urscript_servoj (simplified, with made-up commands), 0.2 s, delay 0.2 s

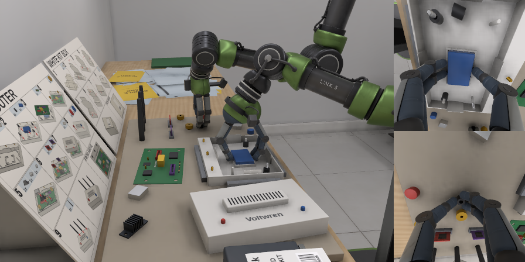R joints -2 8 98 -34 -99 -105, 517 -251 35, -2 10 -99, -16 98 10, 5, tips 0 -12 146, 12 9 147, -12 11 147. L joints -37 0 107 -23 -76 -144, 444 -2 38, -4 1 -100, 100 0 -4, 47, tips 0 33 145, 12 -32 146, -12 -31 146. Torso joints 595. Base. Camera 643 804 435, -10 -92 -38, -99 11 -1
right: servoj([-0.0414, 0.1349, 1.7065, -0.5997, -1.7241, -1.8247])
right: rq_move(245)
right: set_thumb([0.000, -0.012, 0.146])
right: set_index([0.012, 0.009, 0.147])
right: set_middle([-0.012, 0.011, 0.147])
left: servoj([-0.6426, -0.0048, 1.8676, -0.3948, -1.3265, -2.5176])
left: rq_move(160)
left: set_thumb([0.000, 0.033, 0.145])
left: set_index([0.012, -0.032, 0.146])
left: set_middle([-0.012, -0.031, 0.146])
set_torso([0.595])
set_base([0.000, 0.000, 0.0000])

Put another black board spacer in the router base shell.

right: servoj([-0.0565, 0.1468, 1.7170, -0.6220, -1.7916, -1.7638])
right: rq_move(254)
right: set_thumb([0.000, -0.004, 0.143])
right: set_index([0.012, 0.004, 0.145])
right: set_middle([-0.012, 0.004, 0.145])
left: servoj([-0.6350, 0.0058, 1.9059, -0.4020, -1.3704, -2.5286])
left: rq_move(157)
left: set_thumb([0.000, 0.034, 0.145])
left: set_index([0.012, -0.033, 0.146])
left: set_middle([-0.012, -0.032, 0.146])
set_base([0.000, 0.000, -0.0002])
